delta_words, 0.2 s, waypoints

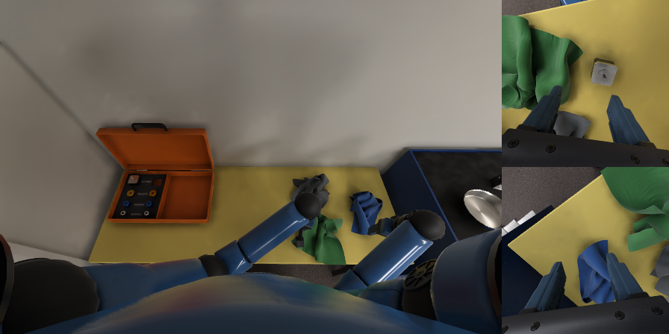R 463 748 194, 6 99 14, -92 0 38, 58. L 169 772 245, 4 99 9, -94 0 35, 65. Base. Head 0 57. Camera 887, 0 84 54, 100 0 0

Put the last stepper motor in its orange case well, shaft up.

R right 2 down 1 tipaway 0 L left 3 down 4 tipaway 0 B500500500
